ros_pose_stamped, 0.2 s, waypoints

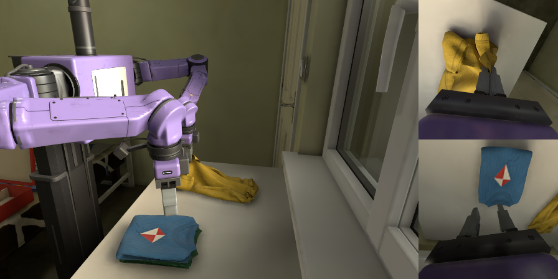R 433 -316 933, 0 9 -100, -39 92 8, 40. L 355 111 857, -1 24 -97, -5 97 24, 6. Base. Camera 614 -786 1258, -18 93 -33, 98 20 1
right_pose: {position: {x: 0.4325, y: -0.3158, z: 0.9332}, orientation: {x: -0.200, y: 0.979, z: 0.043, w: 0.008}}
right_gripper: {position: 0.0400}
left_pose: {position: {x: 0.3554, y: 0.1114, z: 0.8570}, orientation: {x: 0.024, y: -0.993, z: -0.119, w: 0.003}}
left_gripper: {position: 0.0060}
base: {forward: 0.0000, left: 0.0000, turn_left: 0.000}

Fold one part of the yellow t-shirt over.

right_pose: {position: {x: 0.4324, y: -0.3155, z: 0.9334}, orientation: {x: -0.200, y: 0.979, z: 0.042, w: 0.008}}
left_pose: {position: {x: 0.3561, y: 0.1304, z: 0.8552}, orientation: {x: 0.024, y: -0.999, z: -0.030, w: 0.000}}
left_gripper: {position: 0.0000}
